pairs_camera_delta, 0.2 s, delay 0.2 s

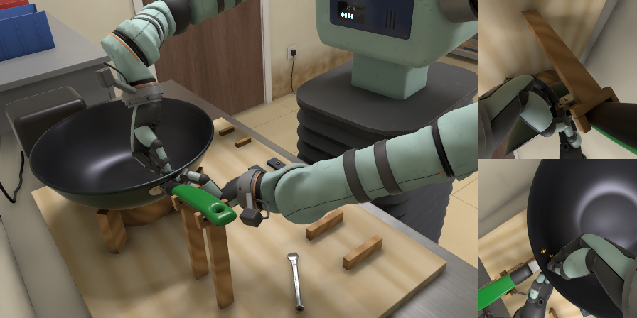R -113 20 668, 61 72 -32, -43 65 63, 0, tips 11 41 102, 17 38 103, 3 42 105. L -104 36 666, -90 -44 -2, 31 -59 -75, 6, tips 15 -26 90, 15 -53 92, 5 -36 62. Base. Camera 1397, -7 -83 -56

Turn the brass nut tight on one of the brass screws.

R: position x=+1 y=+3 z=+0 rotation rx=+0.1 ry=+0.0 rz=+0.0 thumb thumb_x=+3 thumb_y=+10 thumb_z=-4 index index_x=-1 index_y=-5 index_z=-2 middle middle_x=+1 middle_y=-4 middle_z=-2 | L: position x=-1 y=+1 z=+1 grip=-6 thumb thumb_x=+0 thumb_y=-3 thumb_z=+0 index index_x=+1 index_y=+8 index_z=+0 middle middle_x=+0 middle_y=+0 middle_z=+0 | base forward=+0 left=+0 turn_left=+0.0
